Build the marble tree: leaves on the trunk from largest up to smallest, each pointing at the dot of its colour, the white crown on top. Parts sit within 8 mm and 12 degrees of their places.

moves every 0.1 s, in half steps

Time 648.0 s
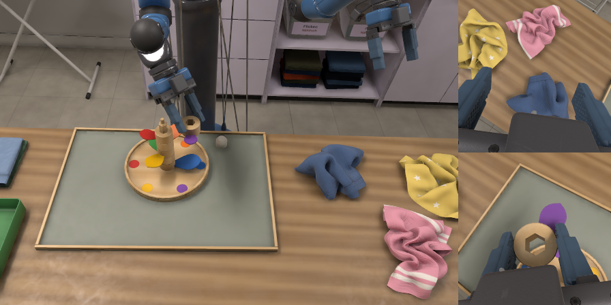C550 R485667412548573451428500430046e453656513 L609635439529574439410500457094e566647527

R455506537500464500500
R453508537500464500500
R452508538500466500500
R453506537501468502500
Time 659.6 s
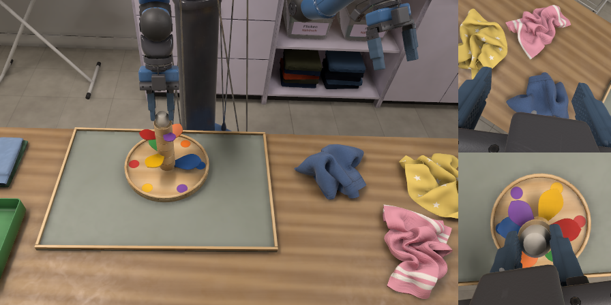C550 R465676426503592461400499491035e451655521 L609635439529574439410500457094e566647527

R500496500500500500521
hold
hold
hold
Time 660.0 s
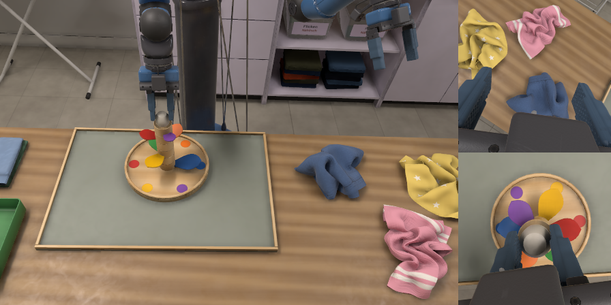C550 R465676426503592462400500491035e452655520 L609635439529574439410500457094e566647527

hold
hold
hold
hold
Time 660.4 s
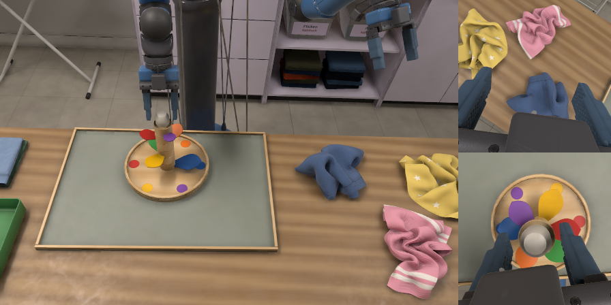C550 R465676426503592461400499491056e452655520 L609635439529574439410500457094e566647527

R496492506500500500512
R491476513
R478460519
R461454521
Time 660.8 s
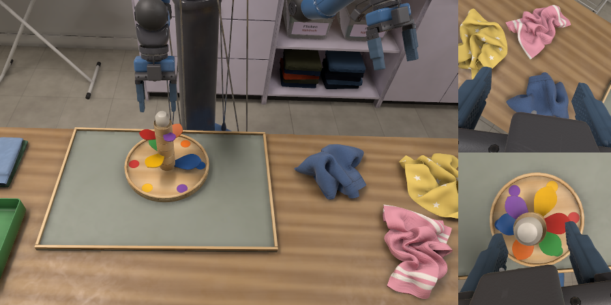C550 R462670429503592461400500491068e452655521 L609635439529574439410500457094e566647527

R439456520
R419460516
R417470511
R428482507
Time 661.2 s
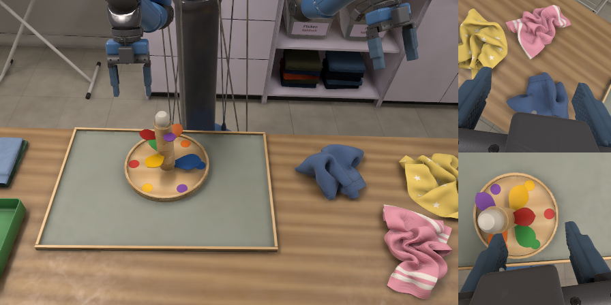C550 R447662432504592461400500491068e453655519 L609635439529573439410500457094e566647527

R453492502
R478498501
R496500502500500500500
hold
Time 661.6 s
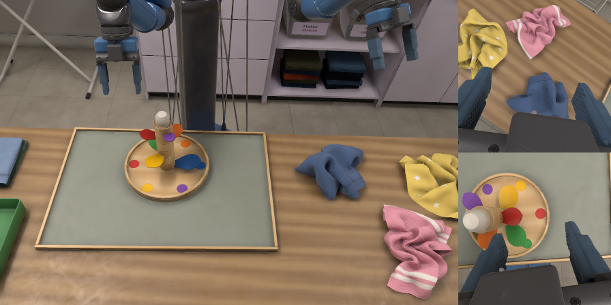C550 R441661433504592461400500490068e453656518 L609635439529574439410500457094e566647527

R500498500
hold
hold
hold
